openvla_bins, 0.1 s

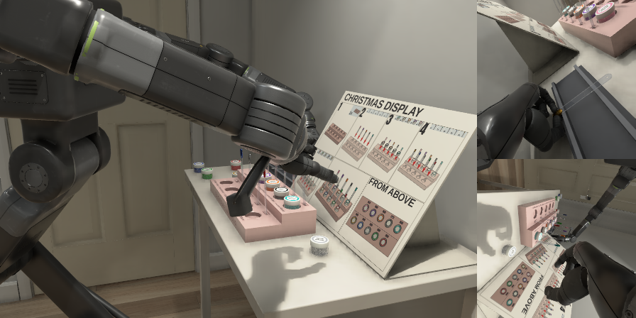R 127 22 641, 77 38 52, -47 -23 85, 25, tips 15 19 125, 15 75 126, 6 43 74, -10 40 66, -21 39 59. L 214 45 1206, 3 98 20, -28 -19 94, 0, tips 18 -37 106, 19 -58 107, 7 -44 69, -10 -40 62, -21 -40 55. Base. Camera 367, 0 -96 -26

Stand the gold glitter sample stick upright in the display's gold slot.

128 128 128 128 128 128 68 128 128 128 128 128 128 128 128 128 128 128 128 128 128 128 128 128 128 128 128 128 0 128 128 128 128 129 128 128 128 127 128 128 128 128 128 127 128 128 128
